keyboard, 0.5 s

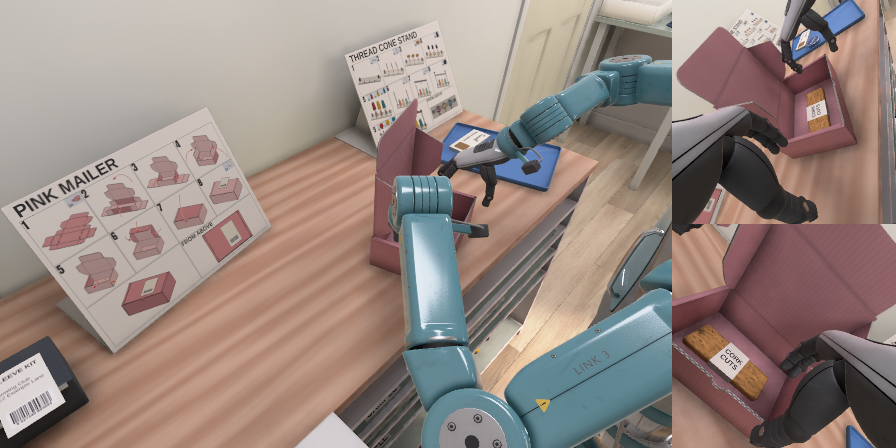R 275 581 764, -1 100 0, -90 -1 44, 74, tips 15 2 124, 21 91 125, 4 91 125. L 121 545 553, 0 100 0, 1 0 -100, 73, tips 15 -3 124, 21 -90 125, 4 -90 125. Base. Camera 698, 0 65 76, 100 0 0

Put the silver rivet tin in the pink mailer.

R> d57 w96 q5 L> x1
